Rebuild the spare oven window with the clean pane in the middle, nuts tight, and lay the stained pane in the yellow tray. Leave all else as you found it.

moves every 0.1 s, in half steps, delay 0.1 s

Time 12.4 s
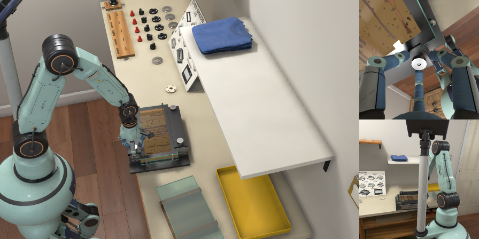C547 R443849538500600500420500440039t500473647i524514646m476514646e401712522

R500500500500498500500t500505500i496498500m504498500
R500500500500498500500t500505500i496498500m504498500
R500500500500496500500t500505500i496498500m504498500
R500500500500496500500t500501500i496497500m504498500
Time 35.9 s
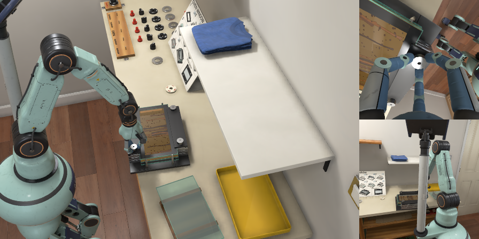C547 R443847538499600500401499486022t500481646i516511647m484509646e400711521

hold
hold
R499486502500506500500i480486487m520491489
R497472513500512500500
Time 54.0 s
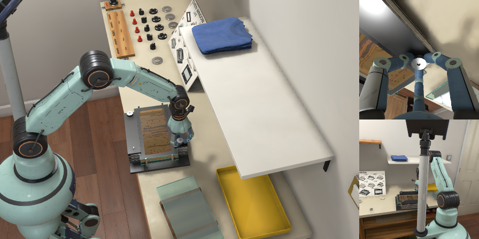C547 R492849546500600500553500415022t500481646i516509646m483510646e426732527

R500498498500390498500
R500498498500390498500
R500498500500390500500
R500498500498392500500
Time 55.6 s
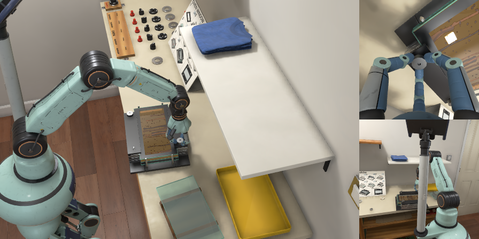C547 R491848546499600500433499574022t500481646i516510646m483510646e426733527

R502500500500390500500
R502498500500398500500
R500500500500438500500
R500500500500478500500
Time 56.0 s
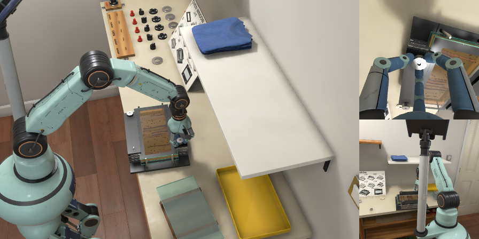C547 R492848546499600500400499504022t500481646i516510646m483510646e426732527

hold
Rt500510496i487492493m512492494
Rt500508497i490494495m509494496
Rt500503499i496498499m503498499
R500500500500508500500t500499500i501500500m499500500
R500500500500548500500t500497500i503501500m498501500
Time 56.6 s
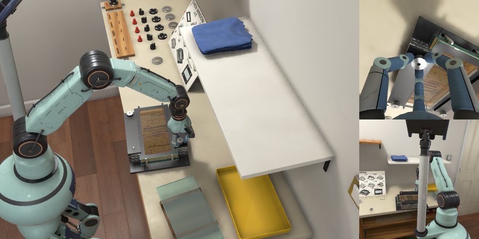C547 R492848546499600500400499494024t500480646i516510646m482510646e426732527

R500500500500588500500t500496500i504502500m497502500
R500500500500604500500
R500500500500608500500
R500500500500608500500t500498500i502502500m498501500
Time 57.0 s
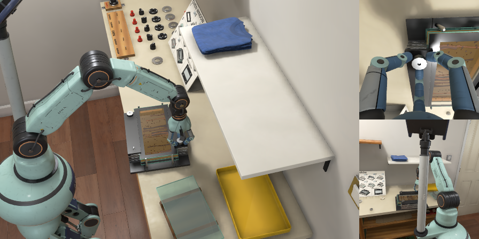C547 R492848546500600500412500548031t500476646i520512647m479512646e426732527

R500500500500610500500
R500500500500610500500
R500500500500610500500t500499500i501500500
R500500500502608500500
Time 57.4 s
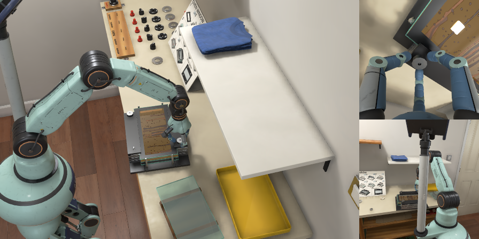C547 R492848546500600500476500597035t500475646i522513647m478513647e426732527

R500500500502610500500
R500500500500608500500
R500500500500608500500
R500500500500610500500
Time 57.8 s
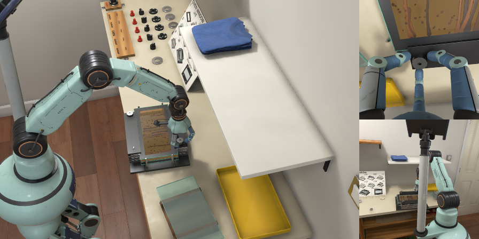C547 R492848546500600500554500584036t500474646i523513647m478513647e426732526

R500500500502608500500
R500500500502610500500
R500500500500608502500
R500500500500610502500
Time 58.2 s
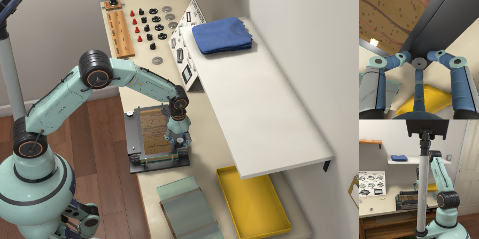C547 R491848546501600500599499517036t500474646i523513647m478513647e425732526

R500500500500610500500
R500500500500608500500
R500500500500610500500
R500500500500608500500
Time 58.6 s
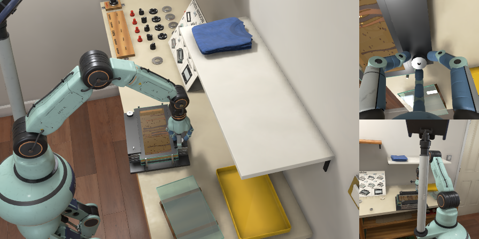C547 R491848546500600500585500447036t500474646i523513647m478513647e426732527

R500500500500608500500
R500500500500610500500
R500500500500608500500
R500500500500610500500
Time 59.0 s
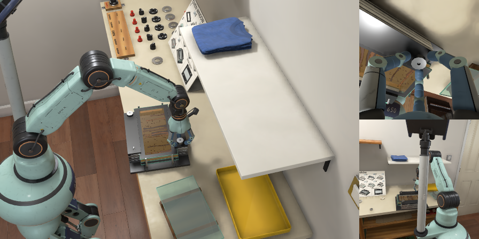C547 R492848546500600500509500400036t500474646i523513647m478513647e426732527

R500500500500610500500
R500500500500608500500
R500500500500600500500
R500500500500564500500
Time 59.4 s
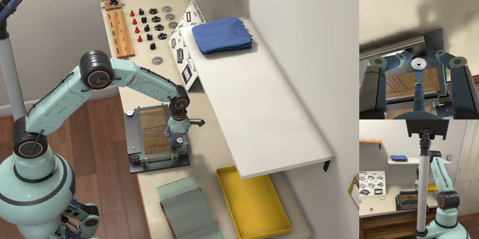C547 R492848546499600500433499426036t500474646i523513647m478513647e426732527

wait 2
R500500500500500500500
hold
Rt500504500i496498500m504497500
hold
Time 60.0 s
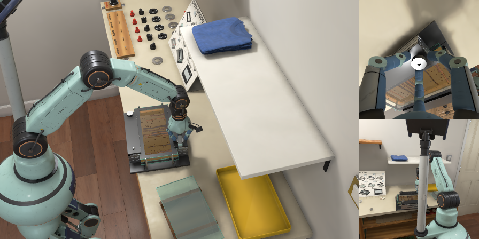C547 R492848546499600500415500448036t500474646i523513647m478513647e426732527

R500500500500498500500t500504500i496498500m504497500
Rt500504500i496497500m504498500
R500500500500490500500t500504500i496497500m502499500
R500500500500452498500t500499500i495497500m500500499
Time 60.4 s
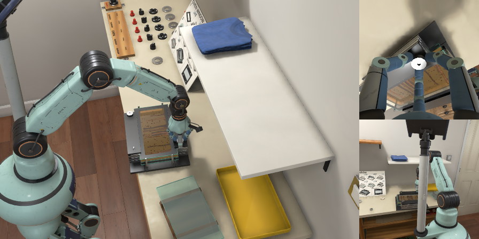C547 R492848546499600500415500447028t500478646i519511647m481511647e426732527

R500500500500412498500t500503499i495497498m506497498
R498500500500394500500t500510495i489493493m514493493
R500500500500392500500t500516492i482489488m521489489
R500498500500390500500t500517492i481488487m521489488
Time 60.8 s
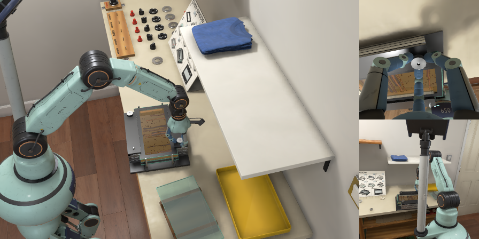C547 R491848546500600500455500411024t500479646i516510647m482509646e426732527

R500498500500392500500t500516493i481488489m520489489
R500498500500390500500
R500498500500392500500
R500498500500390498500
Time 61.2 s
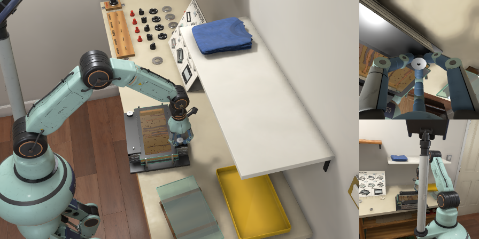C547 R492848546500600500535500406022t500480646i516509646m483509646e426732527

R500498500500390498500
R500498500500390500500
R500498500500392500500
R500498500500390500500
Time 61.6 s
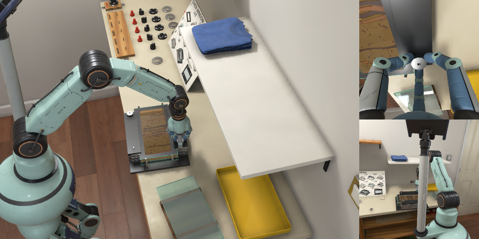C547 R492848546500600500593500462022t500480646i516509646m483510646e426732527

R500498498498390500500
R500498498498390500500
R500498500500390500500
R500498500500392500500
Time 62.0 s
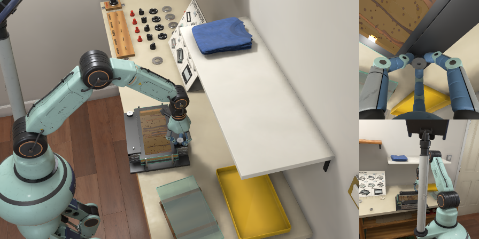C547 R492848546500600500590500543022t500481646i517509646m484510646e426732527

R500498498500392500500
R500498498500390500500
R500498500500392500500
R500498500500392498500i480488487m518488489
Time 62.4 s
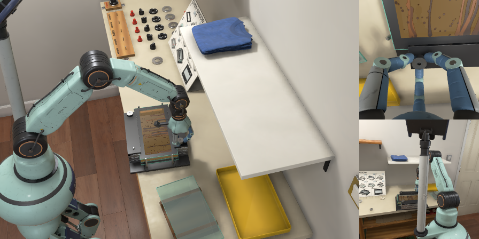C547 R492848546500600500529500596022t500481646i517510647m484510646e426732526

R500498500500390498500
R500498500500392500500
R500498500500390500500
R500498498500390500500
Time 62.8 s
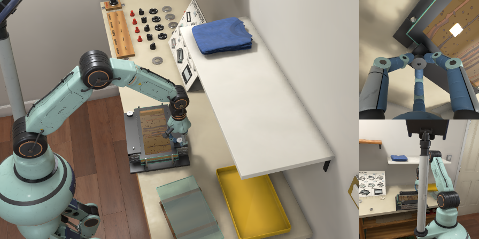C547 R491848546500600500451499587022t500481646i516510646m483509646e426732526

R500498500500390498500
R502498500500390498500i482487488m519489489
R500498500500398500500
R500500500498436500500
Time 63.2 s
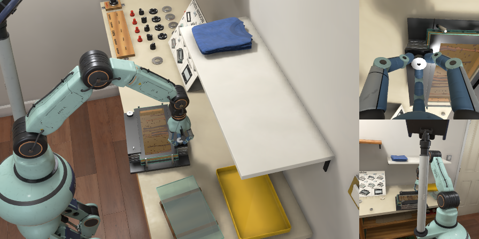C547 R491848546500600500403500522022t500481646i516510646m483509646e426732526

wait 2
R500498500500500500500
hold
Rt500512495i486490492m514491493
Rt500504499i495497498m505497498
R500500500500510500500t500499500i501501500m499501500
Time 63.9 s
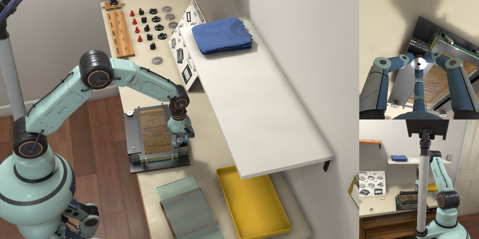C547 R491848546500600500400500494023t500480646i516509646m483509646e426732527

R500500500500546500500t500497500i503501500m497502500
R500500500500584500500t500495500i504502500m496502500
R500500500502602500500t500494500i505503500m495502500
R500500500502604500500t500497500
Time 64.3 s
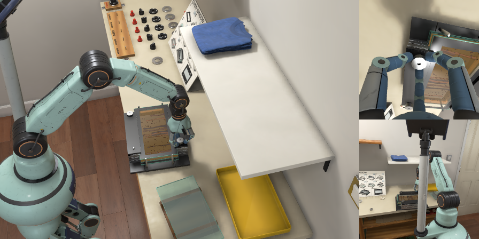C547 R491848546500600500404500528029t500477647i519511647m480512646e426732527

R500500500500608500500i502502500m498501500
R500500500500606502500
R500500500500604502500
R500500500500606500500
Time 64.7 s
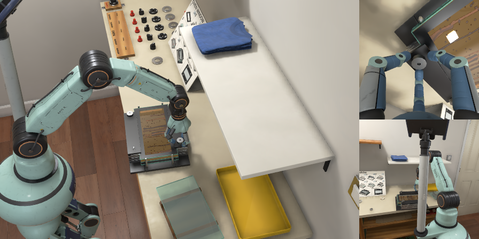C547 R491848546500600500452500588037t500474647i523513647m477513647e426732526

R500500500500604500500
R500500500500606500500
R500500500500608500500
R500500500502606500500
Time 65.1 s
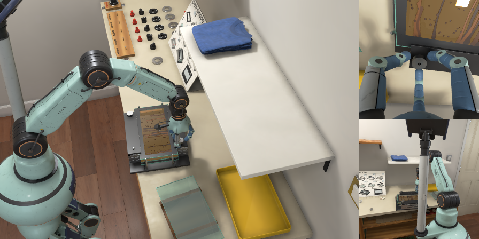C547 R491848546500600500521500598037t500474647i523513647m477513647e425732527

R500500500502604500500
R500500500500604500500
R500500500500606500500
R500500500500606500500
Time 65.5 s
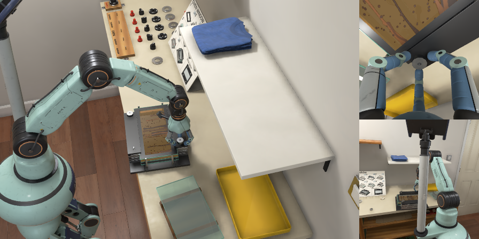C547 R491848546500600500590500544037t500474647i523513647m477513647e425732527

R500500500502606500500
R500500500502604500500
R502500500500606500500
R502500500500600502500
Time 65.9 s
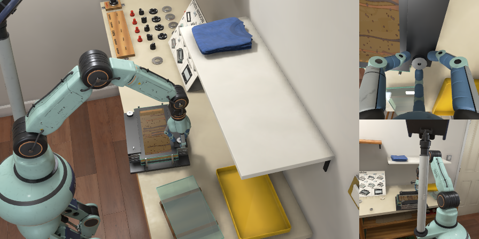C547 R491848546501600500595499468037t500474647i523513647m477513647e425732527

R500500500500562500500
R498500500500522500500
hold
R500500500
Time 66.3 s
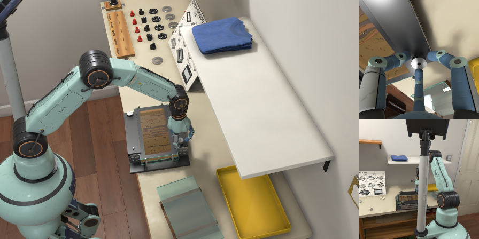C547 R491848546500600500568500427037t500474647i523513647m477513647e425732527

Rt500505500i496497500m504498500
R500500500500498500500
Rt500505500i496497500m504498500
R500500500500498500500t500505500i495498500m504498500
R500500500500490500500t500505500i495498500m504498500
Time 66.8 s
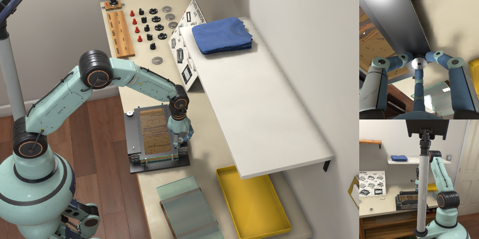C547 R491848546500600500569500428028t500478647i520511647m480511647e425732527

R500498500500454500500t500501500i499499500m501500500
R500498500500416500500t500506497i492495496m508495496
R501498498500400500500t500512494i485490491m516491491
R501498498500394500500t500517491i480487487m521489487
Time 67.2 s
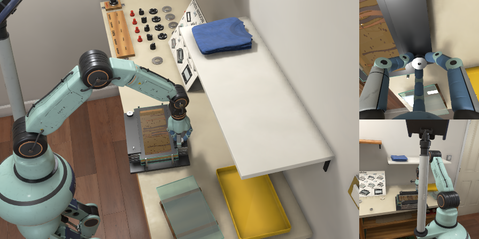C547 R491848546500600500584500446026t500480647i518511648m481510647e425732527

R500496500500394500500t500516492m520490489
R500494500500396500500
R500494500500394498500
R500496500500394498500
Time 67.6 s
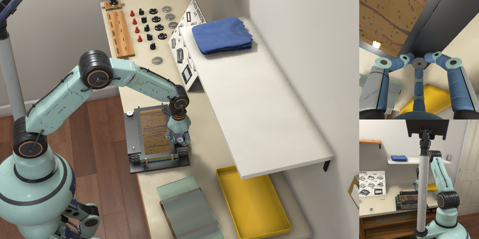C547 R491848546500600500595500532022t500481646i517510646m483509646e425732526

R500496500500394500500
R500496500500392500500
R500496500500394500500
R500496500500396500500
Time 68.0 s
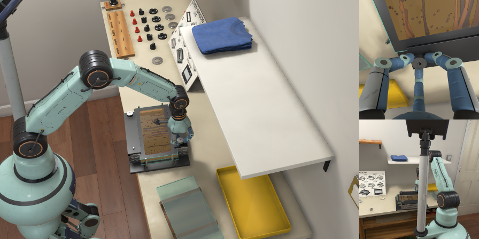C547 R491848546500600501542499591022t500481646i517510646m483509646e425732526

R500496500500394500500
R500496500500396498500
R498498500500396498500
R498500500498394500500i482487489m519490489
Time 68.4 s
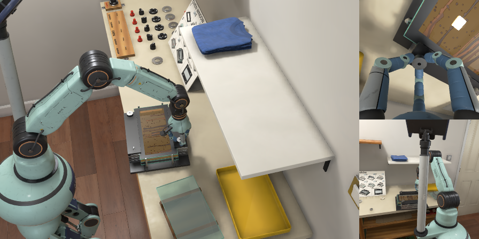C547 R492847546500600501465499594022t500481646i517510646m483510646e425732526

R500500500498394500500
R500500500500394500500
R500500500500394500500
R500500500500402500500
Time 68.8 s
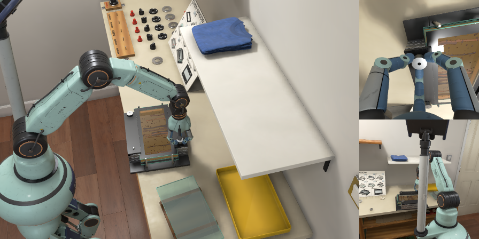C547 R492847546499600500408500540022t500481646i517509646m484510646e425732526

R500500500500438500500
hold
hold
hold
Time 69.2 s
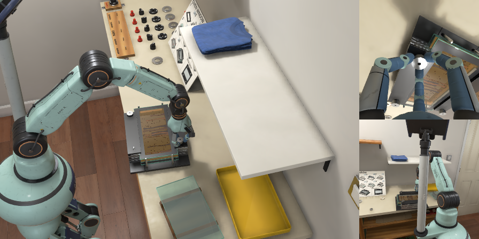C547 R492847546499600500400499494022t500481646i517509646m484510646e425732527

R497486503500504500500
R492474510500508500500
R482472529500522500500i480489489m517489490
R472476552500540500500
